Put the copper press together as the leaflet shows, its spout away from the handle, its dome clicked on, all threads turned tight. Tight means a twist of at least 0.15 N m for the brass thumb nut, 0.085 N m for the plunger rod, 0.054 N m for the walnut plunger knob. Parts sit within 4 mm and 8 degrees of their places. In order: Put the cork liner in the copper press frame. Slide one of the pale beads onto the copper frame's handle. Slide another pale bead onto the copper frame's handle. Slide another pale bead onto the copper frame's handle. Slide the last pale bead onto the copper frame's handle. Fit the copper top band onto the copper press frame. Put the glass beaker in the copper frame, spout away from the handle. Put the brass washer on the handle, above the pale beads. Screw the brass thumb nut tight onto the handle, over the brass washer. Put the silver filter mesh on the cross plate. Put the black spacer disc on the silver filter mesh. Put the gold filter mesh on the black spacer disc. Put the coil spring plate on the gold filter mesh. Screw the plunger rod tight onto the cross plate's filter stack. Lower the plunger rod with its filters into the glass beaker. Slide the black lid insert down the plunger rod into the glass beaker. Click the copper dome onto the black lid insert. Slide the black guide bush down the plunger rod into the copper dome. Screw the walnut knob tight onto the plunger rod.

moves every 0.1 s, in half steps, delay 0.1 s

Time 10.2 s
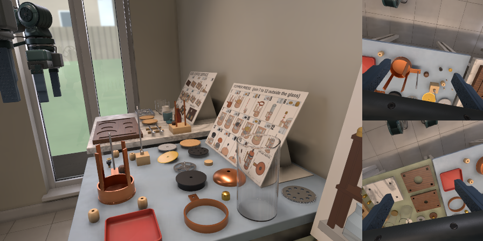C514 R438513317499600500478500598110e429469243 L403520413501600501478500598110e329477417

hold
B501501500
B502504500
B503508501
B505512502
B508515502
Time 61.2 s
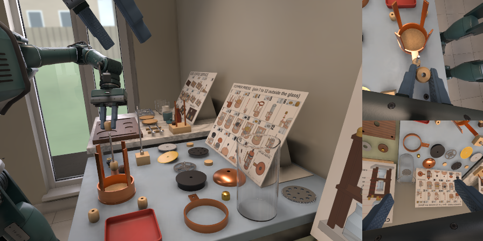C514 R474493353540584537432500573110e429477268 L437548428502586448400500497023e389484513

hold
L500500500500500500500
hold
L500500497
L501502486
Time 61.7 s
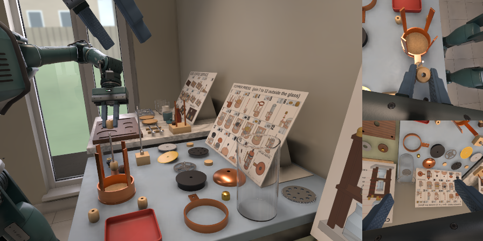C514 R474493353540584537432500573110e429477268 L437548428502586448400500496023e390484512

L503504473
L503504470
L502504476
L500506489
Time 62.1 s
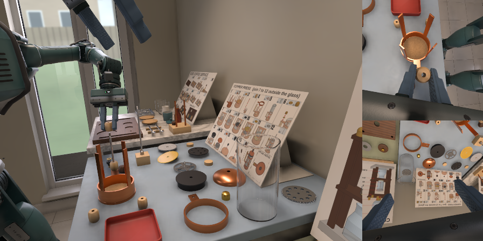C514 R474493353540584537432500573110e429477268 L438549422502586449400500496023e395484510

L500510497
L500516500
L500518500
L500512500
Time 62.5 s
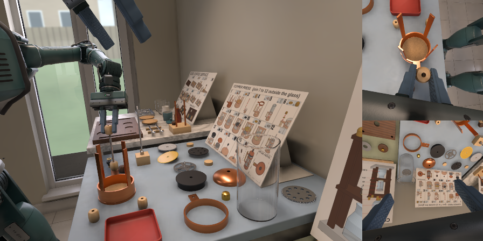C514 R474493353540584537432500573110e429477268 L438552422502586448400500496023e396485509

hold
hold
hold
L500520500
L500542500
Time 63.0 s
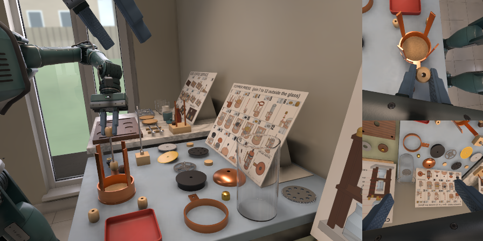C514 R474493353540584537432500573110e429477268 L438554422502586449400500496023e396486509

L500556500e509520498
L500560500e510522493
L500564500e513528491
L500560500
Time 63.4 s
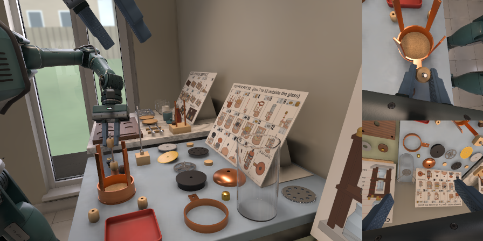C514 R474493353540584537432500573110e429478268 L438567422502586448400500496023e398492508

L500544500
L499530501500500500515
L500516500
hold
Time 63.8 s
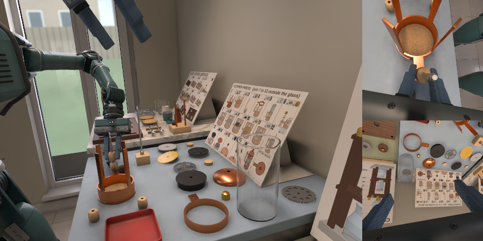C514 R474493353540584537432500573110e429478268 L438574422502586448400500496033e400496507

L500500500
R499504501499500501460 L499496501
R498520510497500506460 L500478508
R496540520492502512460 L499456517500496500500
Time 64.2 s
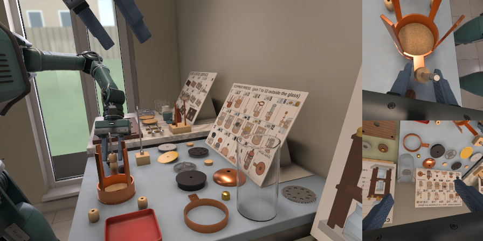C514 R474494354539585537432500573110e430477268 L438574422502586448400500496038e399495507

R494564532488504519500 L499436534506482503500
R493580542483504523460 L494424552511466506500
R491590546482504528460 L492416562514454509500e437442528
R489590548482504528460e560488559 L490416563512448510500e431444525
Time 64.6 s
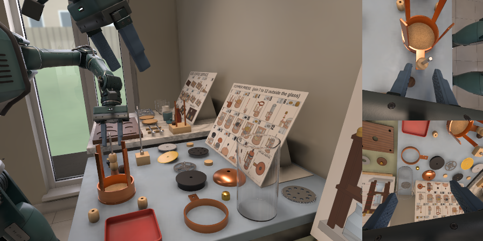C514 R472511362524594525434496575082e441476277 L437557433510589455404497474038e388485513

R490590545480504526463e558490563 L490416566511444506500
R490588545480504526500e559502570 L491416568510444505500
R490590545482504528500e556512576 L490420572508444503500
R491590544480504526500 L490424577507444502500
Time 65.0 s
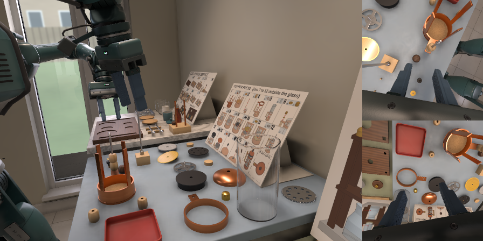C514 R470531372504599510438495578046e453476292 L434538447523592469423497436038e370477518

R490590539480506526500 L488430584504444499500
R490590536480506526500 L486436591503444497500
R490594531480504526500 L486442594502444496500
R492596524479504525500 L486452591499448496500
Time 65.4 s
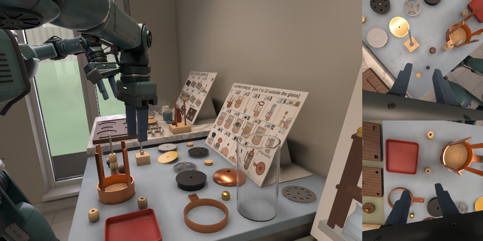C514 R467551380484599495442495581045e463483310 L431524467535592482456500410038e351481520

R494596517479504525500e521550573 L490464575499458496500
R492596512479504525500e514552571 L492474553499470496500
R494596505479504525500e508558571 L496488528500484497500
R494590500481504523500 L500496508
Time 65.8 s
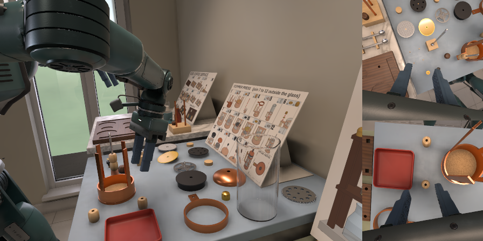C514 R466572383465591479445498583045e466495326 L429518479542590490478499402038e342486519

R496570498485504516500
R496548498490502509500
R499524499494500505500
hold
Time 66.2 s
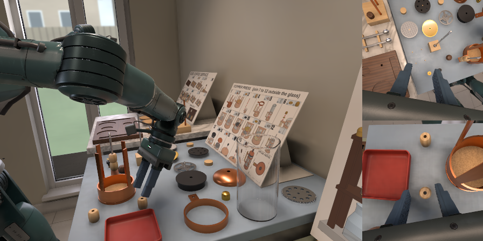C514 R465583382457586472446500584045e465504334 L429518479542590491478500402038e343485519

hold
hold
R499512501
R497526500
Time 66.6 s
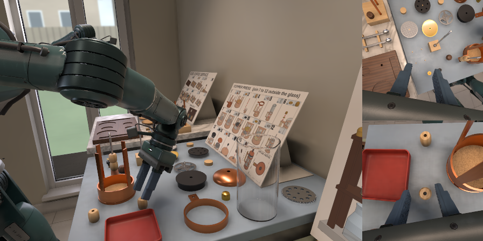C514 R465584382456586472446500584045e465504334 L429518479542590491478500402038e343485519

R497532500
R500530500
R500528500
R500522500
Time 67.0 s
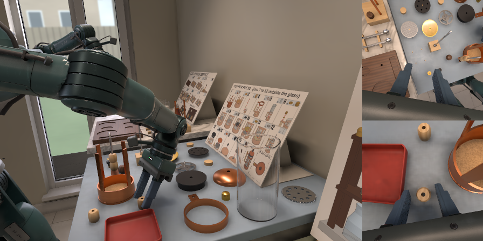C514 R464591382456586472446500584045e464508336 L429518479541590491478500402038e343485519

R499514501
R500504500
hold
R500500500500500500475
hold
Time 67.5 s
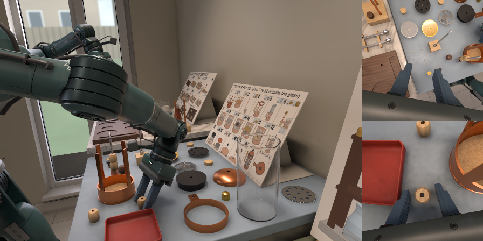C514 R464593382456586472446500584045e464509336 L429518479542590491478500402038e343485519

hold
hold
hold
hold
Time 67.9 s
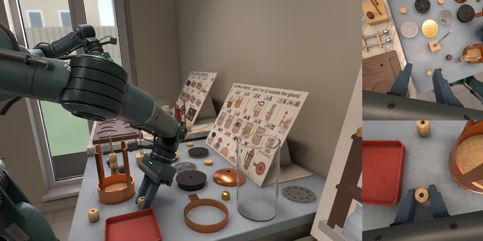C514 R464593382456586472446500584025e464509336 L429518479542590491478500402038e343485519

R500496500500500500492
R500478500
R501456501
R501432513
R503418530
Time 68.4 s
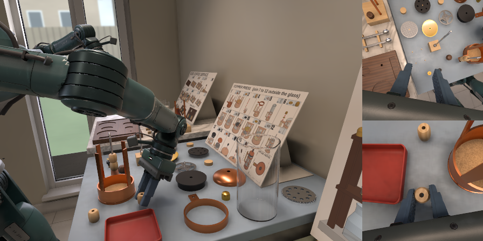C514 R464584384457586472446500584025e465504334 L429518479542590491478500402038e343485519

R505426555
R505440577500500500500
R501450586
R493452590
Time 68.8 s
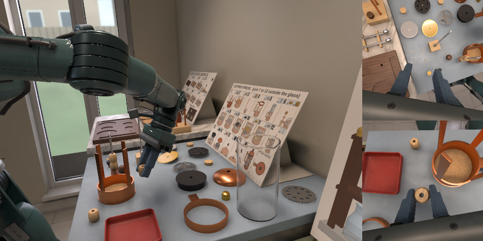C514 R465570399457586472446500584025e465499346 L429518479541591491478500402038e343485519

R478452585e484478572
R460450578e485476560
R443452566e487476548
R432454559 L500500500
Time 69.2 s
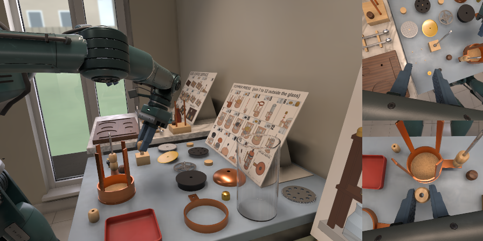C514 R457559416457586472446501584025e462494360 L429518479542590491478500402038e343485519

R427456551
R426460541
R439468531
R458478519
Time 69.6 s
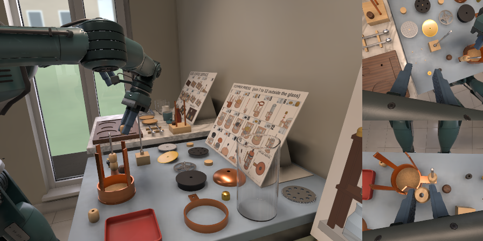C514 R444551424457586472446501584025e459490366 L429518479541591491478500402038e343485519

R478490509
hold
R500500500
hold
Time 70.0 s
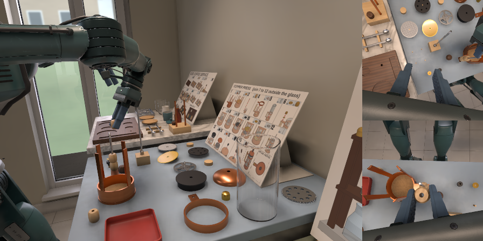C514 R440549426457586472446500584025e459490367 L429518479541590491478500402038e343485519

R499500499
R489502491
R481504482
R482504481
R486504485
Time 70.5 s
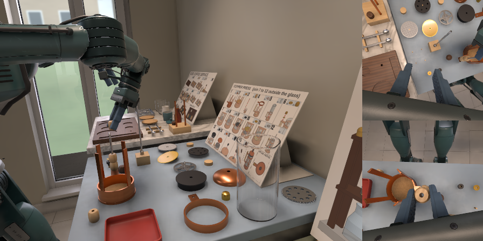C514 R436550423457586472446500584025e460490364 L429518479542590491478500402038e343485519

R492508494
R499512499
R500516500
R500516500
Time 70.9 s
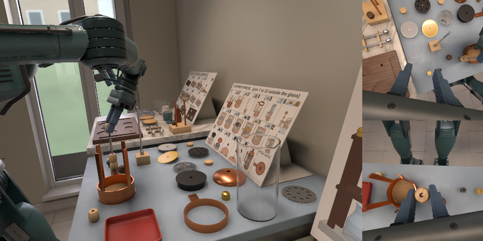C514 R436551422457586472446500584025e460491363 L429518479542590491478500402038e343485519

R500510500
R500504500
hold
hold
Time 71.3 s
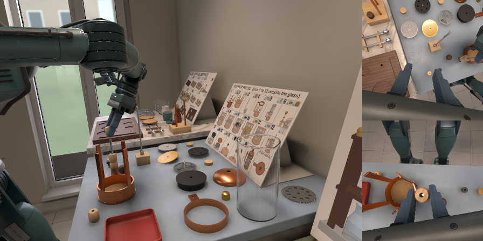C514 R435553422457586472446500584025e460492363 L429518479542590491478500402038e343485519

R500520500
R500542500
R500556500
R500558500
